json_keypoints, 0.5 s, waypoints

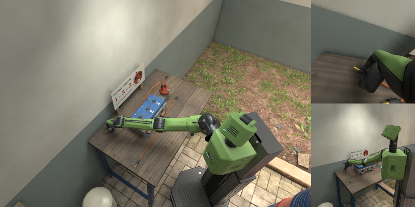R 657 -542 19, 25 10 -96, 36 -93 0, 3, tips 18 33 106, 18 57 107, 6 44 65, -10 42 58. Base. Camera 551 335 1389, -18 -59 -78, -96 28 1
{"arm": {"points": [627.1, -553.9, 134.8, 653.0, -531.8, 19.1, 661.2, -552.9, 19.1], "thumb": [17.7, 33.2, 106.2], "index": [18.5, 57.4, 107.5], "middle": [6.4, 44.2, 65.4], "ring": [-10.0, 42.1, 58.5]}, "base": [0.0, 0.0, 0.000]}

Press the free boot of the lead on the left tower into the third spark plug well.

{"arm": {"points": [629.6, -537.3, 215.6, 636.7, -538.0, 95.4, 648.4, -554.0, 97.9], "thumb": [20.8, 56.8, 91.7], "index": [23.2, 35.3, 91.2], "middle": [6.4, 45.2, 63.9], "ring": [-10.1, 43.0, 55.7]}}
